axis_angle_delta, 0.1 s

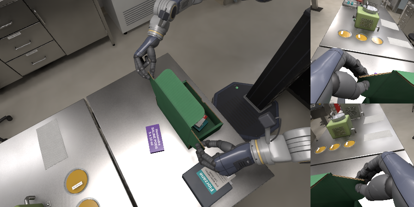R 674 -153 1075, 23 74 -64, 96 -29 0, 0, tips 14 41 124, 24 53 125, 5 55 126, -10 42 56, -22 42 51. L 676 156 1075, 22 -74 -63, -96 -28 0, 0, tips 15 -40 124, 23 -52 125, 8 -54 125, -10 -43 56, -22 -42 51. Base. Camera 808 222 1617, -15 -43 -89, -85 51 -11

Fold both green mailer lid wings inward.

right position: -0.9 0.2 0.0; rotation: 0.13 -0.03 -0.99 8.3; thumb: 0.2 2.1 -0.9; index: -0.2 -1.0 -0.4; middle: 0.0 -1.1 -0.6; ring: 0.0 0.0 0.1; little: 0.1 0.0 0.0
left position: -0.9 -0.1 0.0; rotation: -0.11 -0.01 0.99 8.3; thumb: 0.2 -1.9 -0.8; index: -0.2 0.8 -0.4; middle: -0.2 1.1 -0.6; ring: 0.0 0.0 0.0; little: 0.0 0.0 0.0
base: 0.0 0.0 0.0
